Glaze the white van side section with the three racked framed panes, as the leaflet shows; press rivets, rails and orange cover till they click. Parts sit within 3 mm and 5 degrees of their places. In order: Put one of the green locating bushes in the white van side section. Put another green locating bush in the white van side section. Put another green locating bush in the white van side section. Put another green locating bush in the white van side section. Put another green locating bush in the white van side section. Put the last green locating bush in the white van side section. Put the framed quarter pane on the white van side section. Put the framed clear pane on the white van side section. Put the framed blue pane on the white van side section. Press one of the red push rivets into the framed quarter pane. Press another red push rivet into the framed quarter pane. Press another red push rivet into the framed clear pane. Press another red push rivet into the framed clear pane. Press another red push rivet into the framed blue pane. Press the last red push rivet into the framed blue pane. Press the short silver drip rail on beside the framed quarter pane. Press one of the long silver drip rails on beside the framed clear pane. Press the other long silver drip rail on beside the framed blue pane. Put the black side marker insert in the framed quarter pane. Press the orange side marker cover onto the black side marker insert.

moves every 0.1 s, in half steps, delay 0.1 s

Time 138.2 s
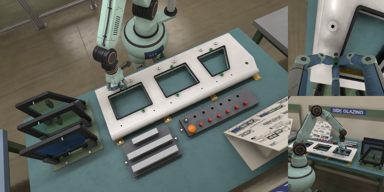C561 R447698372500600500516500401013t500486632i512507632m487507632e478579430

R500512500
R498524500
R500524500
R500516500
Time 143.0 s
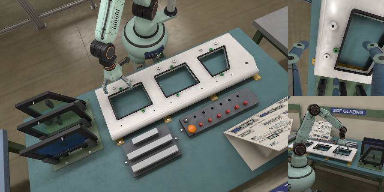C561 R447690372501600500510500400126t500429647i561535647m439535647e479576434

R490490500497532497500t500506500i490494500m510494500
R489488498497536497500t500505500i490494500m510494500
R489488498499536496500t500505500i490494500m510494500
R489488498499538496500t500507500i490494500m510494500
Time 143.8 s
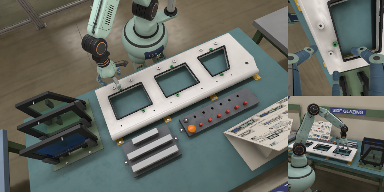C561 R442685372505600496457498410078t500447647i538522647m462522647e478575436

R489488498497536497500t500508500i489494500m511494500
R490488500497538497500t500511500i495497500m505497500
R490486500497538497500t500512500i495497500m505497500
R489486498497538497500t500512500
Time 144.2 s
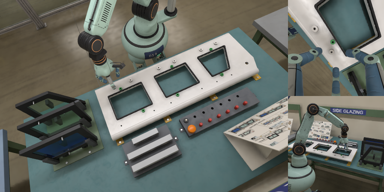C561 R440682371506600493434498425056t500460647i529517647m471517647e478575438

R487488499497536497500t500503499i494497498m506497498
R478488503494536493500t500513496i481489492m519489492
R468486505490534492500t500504499i496498499m504498499
R453484509485530489500t500513496i488493495m512493495
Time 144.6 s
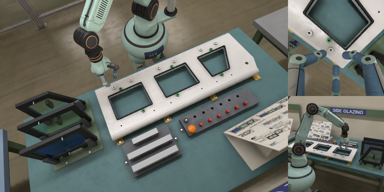C561 R435679371508599486416499446029t500471644i517510643m483509643e477574440

R439484512478524486500t500498502i510506504m490506504
R426486517472516484500
R418486518470510484500t500494503
R414486519468506485500
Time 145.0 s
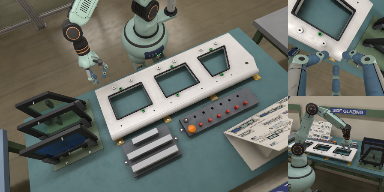C561 R421676374516593467409501458043t500470646i525515646m475514646e470574442

R414488519466502485500
R414490517466500485500
R415494515466500485500
R416496509464500486500
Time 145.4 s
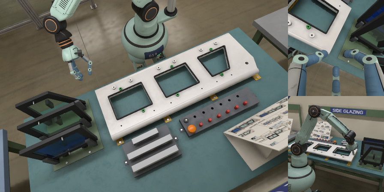C561 R402673377526579444409501459045t500469647i526515647m474515647e454578442

R419498504464500486500
R421504497466500485500
R424508490466500485500
R426512482465500483500
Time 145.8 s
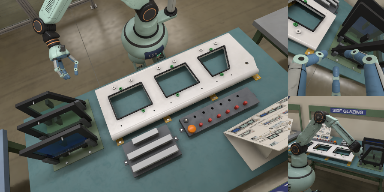C561 R385673376534559427409501458046t500469647i526515647m474515647e434589443

R427516475464502484500
R431520468464502486500
R432522464464500486500
R434524460465500483500
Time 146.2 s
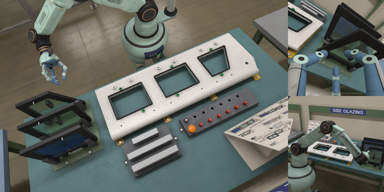C561 R370675370539534415409500458046t500469647i526515647m474515647e416607441

R435526457465502483500
R450530450468502485500
R467532444470502486500
R485532444475502489500
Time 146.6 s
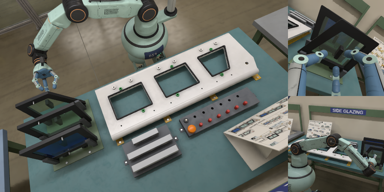C561 R359681359542509410409501458046t500469647i526515647m474515647e405632438

R498528453484502491500
R506518470491502496500
hold
hold
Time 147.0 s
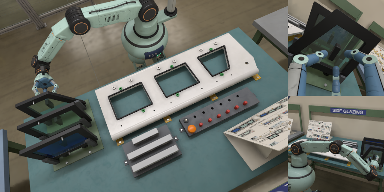C561 R358684353541500409409500459046t500469647i526515647m474515647e404640435

R500500498
hold
hold
R510500481
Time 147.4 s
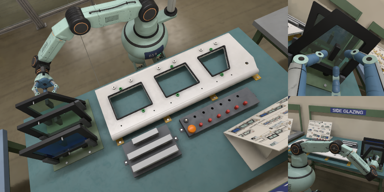C561 R358684353541500409409500459046t500469647i526515647m474515647e404640435

R516500464
R519502455
R516502462
R511500477
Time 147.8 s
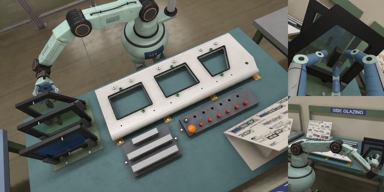C561 R362685345541500409409500459046t500469647i526515647m474515647e406641431

hold
hold
hold
Rt500512500i490494500m510494500
hold
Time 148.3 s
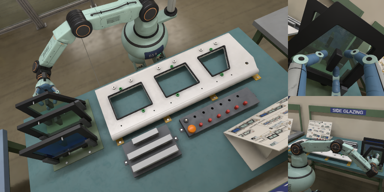C561 R362684344541500409409500459045t500469647i526515647m474515647e406641430

Rt500513500i489494500m511494500
Rt500505498i494497498m506497498
Rt500515492i482489489m518489489
Rt500527483i470482475m530481475
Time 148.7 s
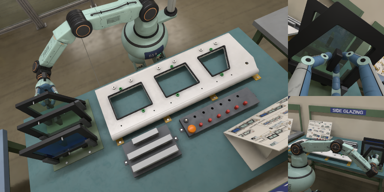C561 R362684344541500409409500459021t500481647i515510646m485510646e406641430

Rt500533477i467479469m533479469
Rt500533477i476479477m524479476
Rt500534477i477478478m524478477
Ri474479474
Rt500533477i474479473m523477476
R500488500t500533478m527479472
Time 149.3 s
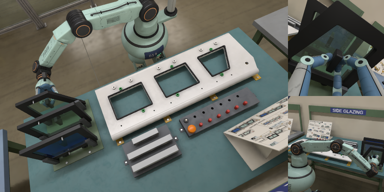C561 R362684344541500409409500459009t500483645i505508641m494508642e406641430

R500466500
R500440502
R503426503
R517426511505500503500
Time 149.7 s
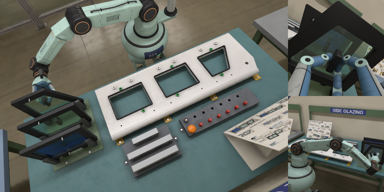C561 R362674344541500409409500459009t500483645i504509641m494509642e408633431

R539432520513500505500
R562448531520500508500
R583470543525498511500
R595486548529498512500
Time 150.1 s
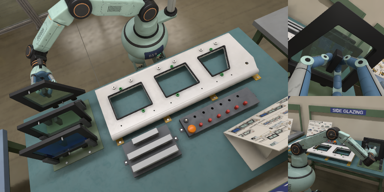C561 R375664350540515409408500460009t500483645i504509641m494509642e419609434

R597492548532498513500
R601494547532498515500
R600496543534496515500
R599500537536496514500
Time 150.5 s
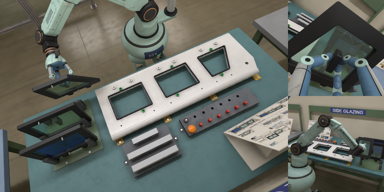C561 R396664360537540416408500460009t500483645i504509641m494509642e439588438

R597502530536498514500
R593506522536498514500
R590508517536498514500
R587510511536498514500
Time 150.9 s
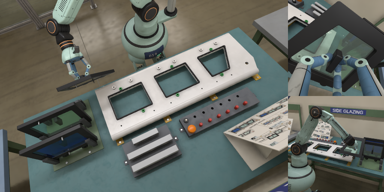C561 R416666366532564430409500459009t500483645i504509641m494508642e460576443

R583512504536500514500
R580514500534500515500
R578514501534500515500
R582514502534500515500
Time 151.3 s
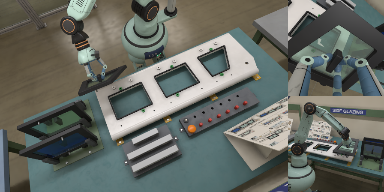C561 R433671367523583449409500459009t500483645i504509641m494509642e476572446

R589514503534500515500
R598514507532500513500
R603512510529500512500
R606512515525500509500
